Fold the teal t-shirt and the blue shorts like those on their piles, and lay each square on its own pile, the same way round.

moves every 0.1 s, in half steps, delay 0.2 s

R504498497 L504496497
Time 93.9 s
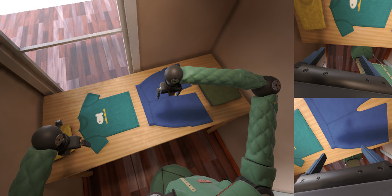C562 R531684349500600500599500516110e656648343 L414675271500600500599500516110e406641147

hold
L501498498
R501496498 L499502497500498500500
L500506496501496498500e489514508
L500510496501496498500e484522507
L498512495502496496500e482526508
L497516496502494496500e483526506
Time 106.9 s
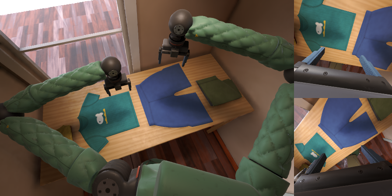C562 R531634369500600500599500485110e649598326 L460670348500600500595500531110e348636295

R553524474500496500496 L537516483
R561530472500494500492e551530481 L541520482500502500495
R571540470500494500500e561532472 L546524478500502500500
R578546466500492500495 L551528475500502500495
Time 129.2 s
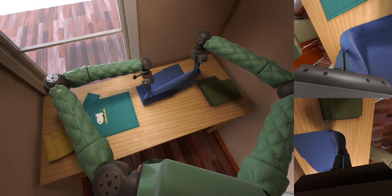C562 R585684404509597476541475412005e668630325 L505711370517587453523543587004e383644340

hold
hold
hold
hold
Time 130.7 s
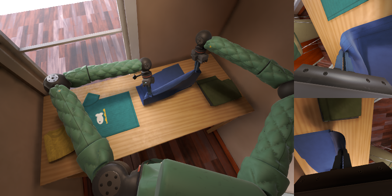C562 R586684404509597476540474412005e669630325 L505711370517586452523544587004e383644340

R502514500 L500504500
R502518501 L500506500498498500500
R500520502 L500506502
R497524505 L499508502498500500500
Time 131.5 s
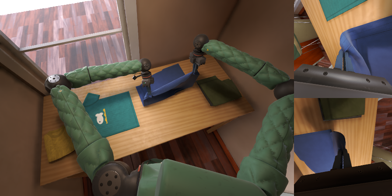C562 R585692406509597476540474412005e667634326 L504714371517585451523545586004e383646341

R489512532 L494506516
R486510536 L493506520496500499500
R489510538 L495506520496500499500
R488514536 L495508520494500500500
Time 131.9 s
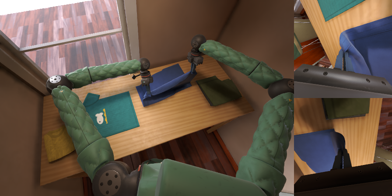C562 R583696411509596475540474412005e663636330 L503717374519584449523547585004e384648341

R490516535 L494510518
R488520534 L496514516496500499500
R488522534 L496514516496498499500
R487526532 L494516518496498499500
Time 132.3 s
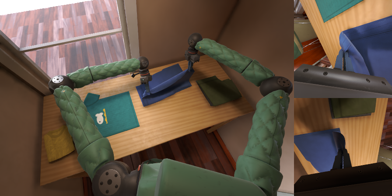C562 R580700420509596475540474412005e656639334 L501719379519582445524550583004e385650342

R490526533 L492518518496500499500
R490530533 L494520516496500499500
R490530533 L496520516496500499500e525514518
R489534532e443526527 L496518516496500499500
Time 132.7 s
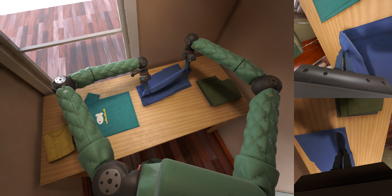C562 R577706427509596475540473412005e649642339 L500723383520579443524553582004e386653343

R491536531e442524525 L496518516496500499500
R489536532 L494520516496500499500
R489540530502500501500 L494522516
R489542530504500501500 L494520516496500499500
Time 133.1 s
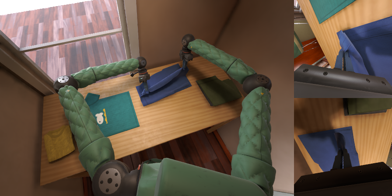C562 R575713435509596475540474412005e641645342 L499728387521577440525555580004e388654345

R493546529 L495522514496500499500
R490546527 L497522513496500499500
R492546527 L497522513496500499500
R492544525502500500500 L495522514496500499500
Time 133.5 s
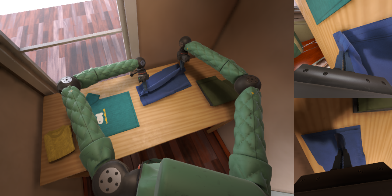C562 R572723441508597476541475412005e633651345 L497733391522575438525557578004e390658346

R493542522 L497522511
R492538518504500501500 L496520509498500500500
R496538517 L498520507498500500500
R498530515 L498518507498500500500
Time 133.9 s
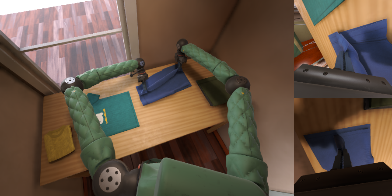C562 R570733447508597476540475412005e625657348 L496738394523573436526559576004e393661347

R497528511 L498516507498500500500
R496522509 L499512504498500499500
R498518507502500500500 L501508504
R501512504 L500506502498500500500
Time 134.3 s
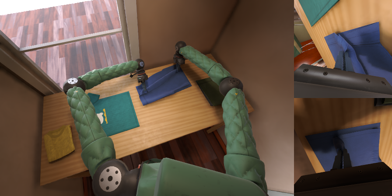C562 R569740451508597478540477412005e619662349 L495743396523572435526560575004e394664348

R502508500 L500504500
R501502498
hold
hold
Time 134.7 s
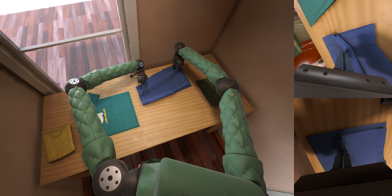C562 R569744453508597478540477412005e616664350 L495745397523571434526561575004e395665349

R501498498500500500510 L501498498500500500511
hold
hold
hold
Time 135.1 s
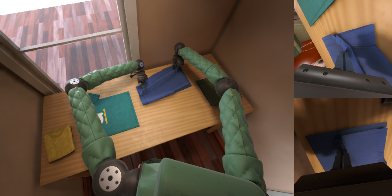C562 R568744453508597478541477412005e616664350 L495745397524571434527561575004e395665349

R501496496
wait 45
R501496498500500502515 L500496498500500500515
L500496500
R500496500500500500516 L499496502
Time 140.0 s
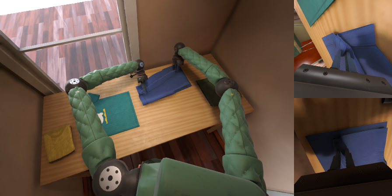C562 R568744453508597478540477412015e615664350 L495745397523571433526561575015e396665349

R500492502502498500500 L499492504504502499500
R500486500502494501500 L498486507508504500500
R502476500505490503500 L498478509512506499500
R500470502505486505503 L499472511514508499504
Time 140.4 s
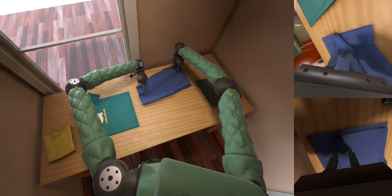C562 R568744454507597478541477412031e615664350 L495745398523571434527561575030e395665349

R499466504505484505500 L497468513518510500500e508480506
R499466504505484505500 L495466514518512500500e508478506
R499464504505482505500 L494466516518512500500e508480506
R500466502505482505504 L496468516518510500503
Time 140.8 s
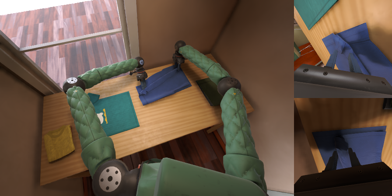C562 R568739455507598482550481415034e617661350 L494740400521577440532553579034e394661348

R499466502506484507500 L496468516518510500500
R499464504508484506500 L496468516518510498500
R499466502505484505500 L495468514516510498500
R499468502505484505500 L495470514516510500503
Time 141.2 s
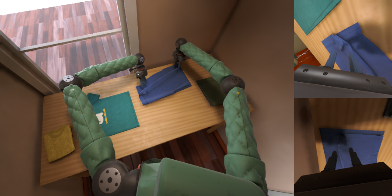C562 R567732456505599487560487421038e621657349 L492734404517585450538541582037e392656348

R500476500503488503500 L497476511515508500500
R502482500503492503503 L500482506510506500500
R500490498 L500490502
R501494498 L502494500
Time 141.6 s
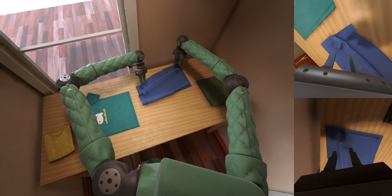C562 R567727457503600491569491428038e623654349 L491729407514590459544532584040e391652346

hold
hold
hold
hold
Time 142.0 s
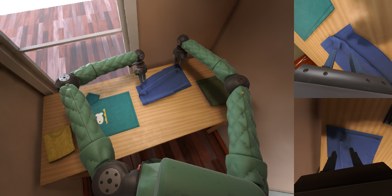C562 R567726457502600491570492429041e624654348 L491728408514591460545530584040e391652346

hold
R500496494502496500503 L504498493502502500503
R499496488502492500509 L510498489504504501509
R499498480502488501500 L515498486509506502500
R498500474502484501509 L519498485513508501509
R499502469502480501500 L522498480515512502500
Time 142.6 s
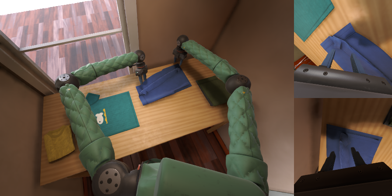C562 R566726456503600492573493432050e625654348 L492728407513591462547528584049e390652346

R494502467502476501511 L523500478517514504509
R495506464503472503500 L527502477519514503500e517496512
R495508462503472503510 L529504476519514503510e517496512
R495510464503472503500 L529504476519516503500e517498512
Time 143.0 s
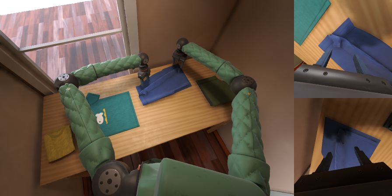C562 R565727450503600495582495444070e632654346 L497729403508595471554520582067e390651346

R496512466502472501511 L525508477519516503510e517504512
R494512468504470501500 L524508480519516503500e515502511
R496514468505470503509 L522508480519516503510e515504511
R499516469503470503500 L522508482519516503500e517502510
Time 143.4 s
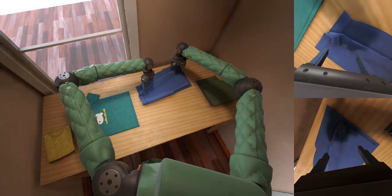C562 R564730443502600498592497462091e638654344 L502731399504599485562510578087e391648347

R500516473503472503500e504524499 L522508482519514503504
R498518476502474501500e498516500 L518510483513512503500
R499512478500474500505e494514501 L518508483508510500500
R498524476500474500500e494528501 L516520482502508500500
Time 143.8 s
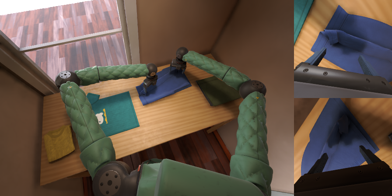C562 R563734438500600500598500482100e644657341 L506733395500600498570501571101e393647348

R501528477500474500500e494528501 L516524482500506500505
R501526479500474500500 L517524485500506500500
R501530479500474500504 L517530484500506500500
R501532481500476500500 L513532484500506500500
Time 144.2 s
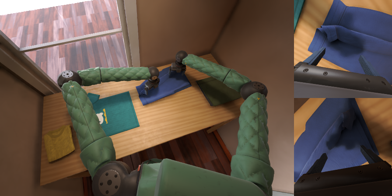C562 R563739433500600501600500502105e646658340 L510737392500600500574500567106e395648349

R500530485500478500500 L511530487500506500503
R499524488500480500500 L510526489
R500520490500484500500 L508522492502504500500
R502514491500488502500 L504516493
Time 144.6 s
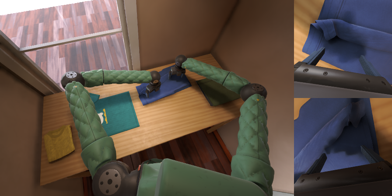C562 R563746430500600501598500519109e648661339 L512745390500600500577500564109e397652350

R502510493500492502500 L503510495500502500500
R503502495500496500500 L503504497
R501498498
hold
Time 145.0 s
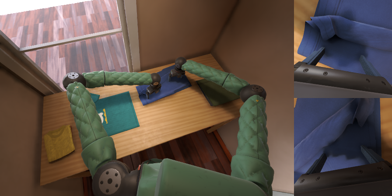C562 R563749429500600501596500527109e648663339 L513748389501600500578500562109e398654351

hold
R500498500 L498496500
R499498504 L497498503
R498498509 L494500508500502502500
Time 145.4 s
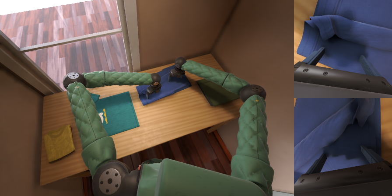C562 R563749429500600500596500527109e648663339 L513748389501600500578500562109e398654351

R497498511 L492502510
R495500514 L489502513
R494498516 L487502516
R494496518 L486500518
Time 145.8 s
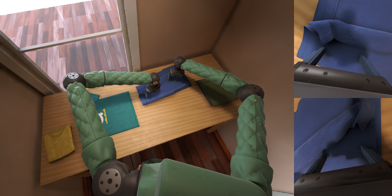C562 R562750431500600500596500527109e646664340 L511749391500600500579500562109e398655351

R495496520 L486498518
R494498518498500500500 L485496516
R495498520 L485496516
R493496520 L486496518
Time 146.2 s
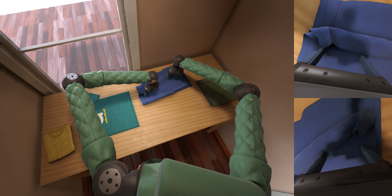C562 R560750436500600500596500527109e642664341 L508750395500600500579500562109e397655350

R493496520502500500500 L486496518
R495496520 L486496518
R495496520 L485496516
R495496520 L487496516e510504506
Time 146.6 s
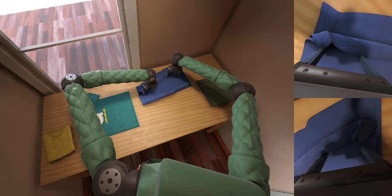C562 R559750441500600500596500527109e637665343 L505750399500600500579500562109e395655349

R493496520 L486498518e510502506
R496498517 L488498517
R496496516 L491496513
R499498511 L494496508
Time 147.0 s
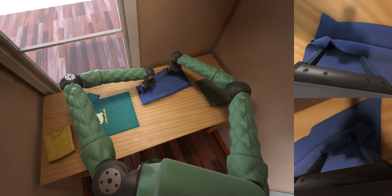C562 R557750445500600500596500527109e632666345 L501750403500600500579500562109e394654349

R500494508 L495496505
R500496502
hold
hold
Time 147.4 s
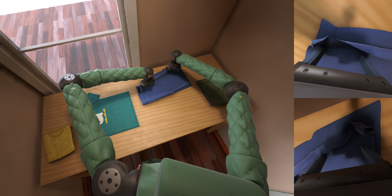C562 R557750448500600500596500527109e629666346 L500750405500600500579500562109e394654348

hold
hold
hold
hold
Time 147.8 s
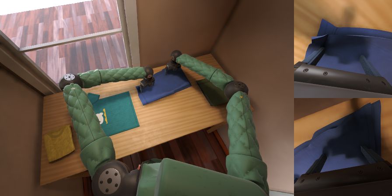C562 R556750448500600500596500527109e629666346 L500750405500600500579500562109e394654348

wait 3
R500496502 L499496502
R498496509502500501500 L496496507
R498496515 L490496511
R497496519504502501500 L489498513
R496496524507502502500 L486496518
R495496528507502502500 L483496523
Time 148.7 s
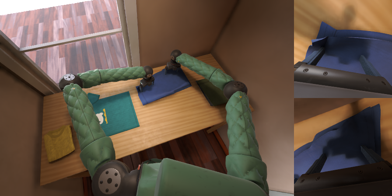C562 R556750450499600501596500527109e627666346 L499750407500600500579500562109e393654348

R495496530507502502500 L482496525
R493494531509502502500 L481496523
R495494530509502504500 L481496523
R497492528509502504500 L483492523
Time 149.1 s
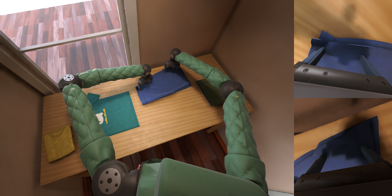C562 R555750456498600505597501525109e623667348 L495749412500600500579500562109e393655348

R496486524509502504500 L484486520e513498509
R495476522509502504500e467508506 L486478520
R496468517509502502500 L489468515
R497458513509502502494 L492460510502500500493
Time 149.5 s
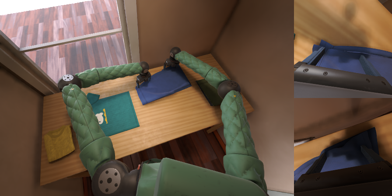C562 R553749463496599511597501524109e620667348 L491749417500600500579500562109e392654347

R496464501502500501496 L496464499500502500495
R499462494498500500491 L501462496500504500491
R498460490496500499500 L505458488500508500500
R499458486495500497489 L506458482500508500490
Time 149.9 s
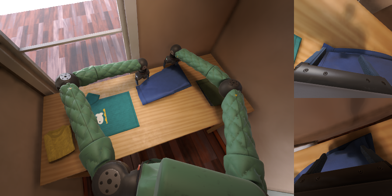C562 R552742466494599516597502523105e620664349 L489742419500600500579500561102e391650347

R497452480493500498500 L506454474500508502500
R496450476493500498495 L506452468500508502494
R497448470 L509446461500508500500
R496444468496500499496 L510446456500506500496
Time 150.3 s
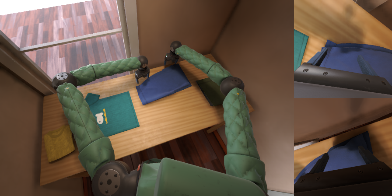C562 R552734463496599512597501523094e621659349 L490734416500600500582500557094e389647345

R497444464494500500500 L511444454500506500500
R495448462493500498497 L511448452500506500497e497484497
R498456467 L510458456500506500500e500484498
R497462470498500499500 L511460460
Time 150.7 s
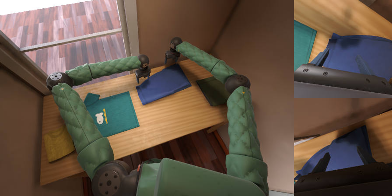C562 R550723457497600508597501523085e625653348 L492723408500600501585500553084e385643342

R500472475496500499500 L509470469498504500500
R500476482 L506476476
R500486490
R500494494
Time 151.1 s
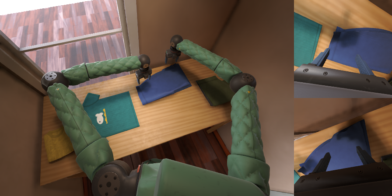C562 R550716451498600506597500523082e628649347 L493716400500600501587500550081e383640340

hold
L501496498
L503496497
R497498495 L514496497502500501500
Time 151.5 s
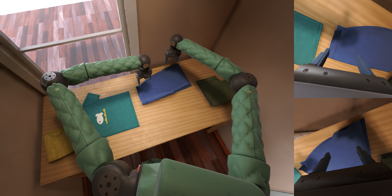C562 R549715450498600505597500523082e629648347 L493715399500600500587500549081e383639340

R490500492500500500497 L528496495502502501497
R483504490500498500500 L544498493504504501500
R477506489 L556500492507504502500e548498535
R468510485498498500500 L570502491509504504500
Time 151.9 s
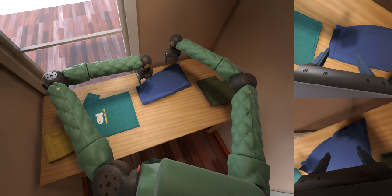C562 R548715450499600505597500523082e628648347 L496715399499600501587500549081e385639341

R463514483498498500495 L582502490510504506496
R463518483498498500500 L586508489512504505500
R465518484498496499500 L586510489512506505500e578504547
R463520484 L582512490512506505500e579504544
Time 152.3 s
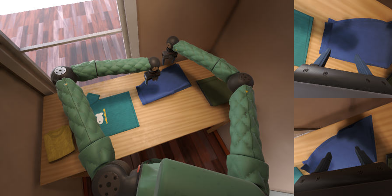C562 R542718447498600504597501524074e625650348 L510716397497600507589500546074e395638349

R465522484500498500495 L576514491512506505496e578506540
R469524485498498500500 L570518491512506505500e573510535
R474524486498496500497 L566522492514506505500e570514532
R479524491 L558522494513506503500e564514527
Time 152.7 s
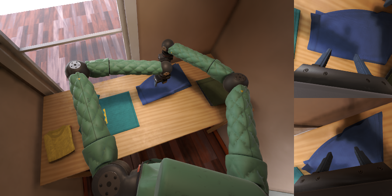C562 R534723445499600503597500526069e620652349 L526719396493599515590500543070e410637357

R484526492500498498497 L550524494511506503495e557514523
R488528493498496499500 L542526494512506505500
R492528494 L534526496512506505500
R497528495 L528528497512506505500
